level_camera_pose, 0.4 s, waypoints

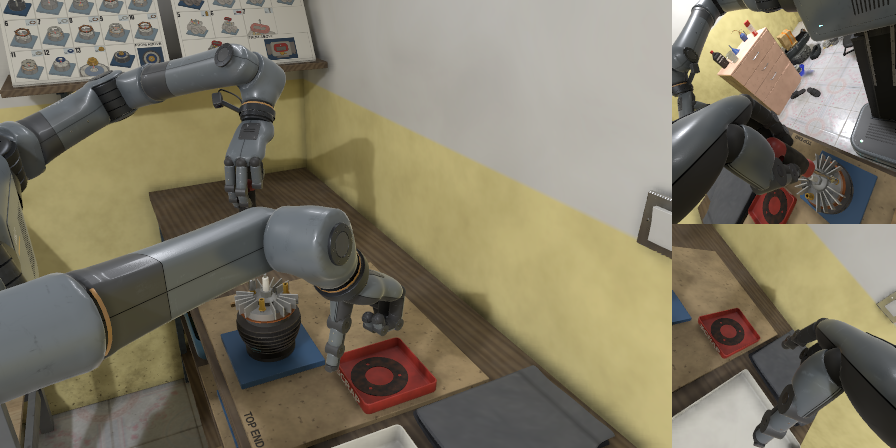R 29 456 598, -1 100 1, 68 0 73, 71, tips 17 -13 122, 29 105 124, 6 43 74, -13 40 66. L -173 388 938, 0 100 0, 15 0 99, 23, tips 17 -26 123, 25 -66 124, 6 -66 124, -13 -42 57. Base. Camera 738, -1 43 90, 100 2 0
R507614400499600501568500573071t500500500i500500500m500500500r500500500 L457597485500600500515500599023t500500500i500500500m500500500r500500500 B500500500

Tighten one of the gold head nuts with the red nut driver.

R507614400500600501568500573071 L456597485499600500515500599008t500493499i500503500m500503500
